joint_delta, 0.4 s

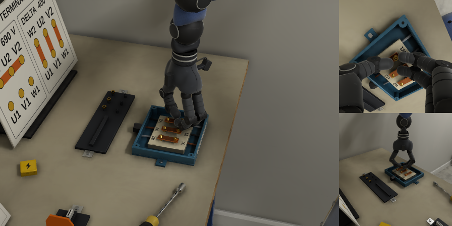R joints 116 40 -127 119 -62 8 0, 671 -214 836, 1 4 -100, -96 27 0, 7, tips 0 -16 159, 15 14 160, -15 14 160. Torso joints 592. Base. Camera -25 680 1718, 50 -62 -60, -77 -64 2

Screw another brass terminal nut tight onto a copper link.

R524483464497523531040500t500500500i500500500m500500500 T499 B500500500
